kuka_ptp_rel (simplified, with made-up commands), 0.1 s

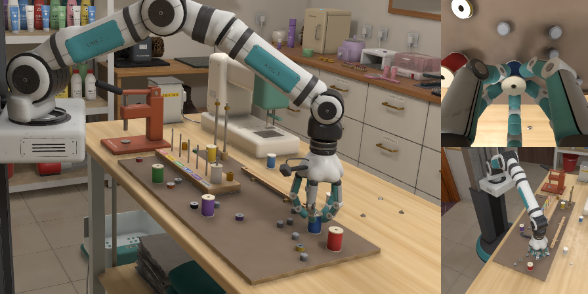R joints 23 55 66 0 59 -77, 683 -270 859, 0 0 -100, 60 80 0, 28, tips 0 -22 147, 23 -7 146, 12 17 148, -13 19 147, -23 -7 147. Torso joints 653. Camera 179 -1447 1410, 21 93 -31, 98 -21 5

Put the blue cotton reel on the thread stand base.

PTP_REL {A1 -0.06, A2 -0.77, A3 0.30, A4 0.00, A5 0.47, A6 0.06}
GRIP(12.1)
SET_thumb({thumb_x 0.0, thumb_y -4.2, thumb_z -0.7})
SET_index({index_x -1.1, index_y -0.3, index_z 0.0})
SET_middle({middle_x 2.5, middle_y 3.3, middle_z 0.4})
SET_ring({ring_x -2.6, ring_y 4.5, ring_z -0.7})
SET_little({little_x 1.2, little_y 0.4, little_z 0.0})
